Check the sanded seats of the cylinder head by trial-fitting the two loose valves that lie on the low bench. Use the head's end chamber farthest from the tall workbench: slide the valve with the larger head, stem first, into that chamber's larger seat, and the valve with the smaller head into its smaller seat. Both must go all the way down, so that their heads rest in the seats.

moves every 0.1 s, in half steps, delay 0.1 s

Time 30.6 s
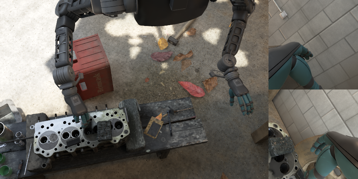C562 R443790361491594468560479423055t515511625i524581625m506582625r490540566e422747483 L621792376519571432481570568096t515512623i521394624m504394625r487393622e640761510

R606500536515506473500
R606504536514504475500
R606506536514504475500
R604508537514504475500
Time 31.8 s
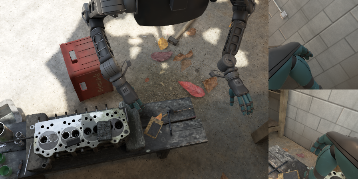C562 R506796384538592493539477411055t515511625i524581625m506582625r490540566e448761493 L621792376519571432481570568096t515512623i521394624m504394625r487393622e640761510

R577574526514504475500e512508498
R566584522512506476500e498510484
R556592517511506479500e489512472
R544594513512504480500e489514466
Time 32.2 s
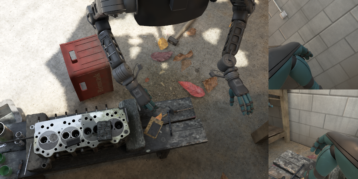C562 R523810389553585500532480407055t515511625i524581625m506582625r490540566e451763492 L621792376519571432481570568096t515512623i521394624m504394625r487393622e640761510

R531584507509504486500e493516466
R521568505506502489500e492514467
R510542503e492508479
Re497504493
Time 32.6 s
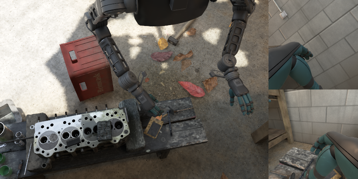C562 R532828392563578504527483405055t515511625i524581625m506582625r490540566e449766484 L621792376519571432481570568096t515512623i521394624m504394625r487393622e640761510

hold
hold
hold
R523520504505500496500t500504500i499495500m500495500
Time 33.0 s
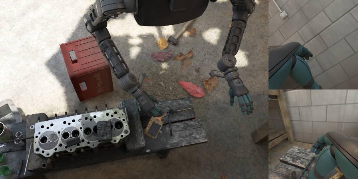C562 R532828392563578504527483405055t515511625i524581625m506582625r490540566e449767485 L621792376519571432481570568096t515512623i521394624m504394625r487393622e640761510

R547540510509500490500
R568554515512500487500t500505500i500496500m500496500
R570558516512500487500
R569562516510498487500t501510498i500495499m500496499r500500498
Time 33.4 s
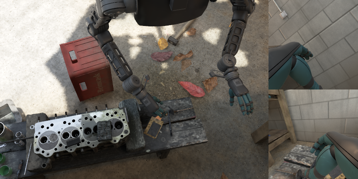C562 R542836394568573509526487404046t515516625i524576626m506577625r490540566e453771478 L621792376519571432481570568096t515512623i521394624m504394625r487393622e640761510

R561566515510498488500t500502500i500498500m500499500r501500500
R547570510508500493500t500498500i500501500r500500501e514520437
R534570506505500496500e537518462
R524558506e550514491
